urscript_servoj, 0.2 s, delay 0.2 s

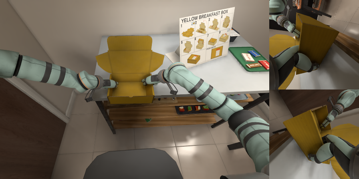R joints 37 40 -35 102 76 -67 -29, 511 -121 890, 43 -4 -90, 12 99 1, 20, tips 13 27 103, 18 60 105, 4 60 105. L joints 94 48 -120 102 0 -17 66, 517 96 879, 53 5 -85, -9 100 1, 5, tips 10 -32 103, 17 -49 103, 4 -50 105. Torso joints 285. Base. Camera 111 -5 1403, 58 -4 -81, -7 -100 1
servoj([0.6374, 0.6967, -0.6131, 1.7743, 1.3287, -1.1769, -0.5001]) # right
rq_move(191) # right
set_thumb([0.013, 0.027, 0.103]) # right
set_index([0.018, 0.060, 0.105]) # right
set_middle([0.004, 0.060, 0.105]) # right
servoj([1.6398, 0.8450, -2.0931, 1.7764, 0.0001, -0.2956, 1.1474]) # left
rq_move(239) # left
set_thumb([0.010, -0.032, 0.103]) # left
set_index([0.017, -0.049, 0.103]) # left
set_middle([0.004, -0.050, 0.105]) # left
set_torso([0.285])
set_base([0.000, 0.000, 0.0000])

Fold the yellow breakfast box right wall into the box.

servoj([0.6275, 0.7059, -0.6007, 1.7664, 1.3591, -1.1574, -0.5416]) # right
rq_move(249) # right
set_thumb([0.015, 0.044, 0.097]) # right
set_index([0.018, 0.044, 0.101]) # right
set_middle([0.004, 0.050, 0.102]) # right
servoj([1.6117, 0.8508, -2.0728, 1.7663, -0.0251, -0.2860, 1.1418]) # left
rq_move(255) # left
set_thumb([0.016, -0.047, 0.098]) # left
set_index([0.017, -0.046, 0.103]) # left
set_middle([0.003, -0.044, 0.103]) # left
set_base([0.000, 0.000, -0.0001])
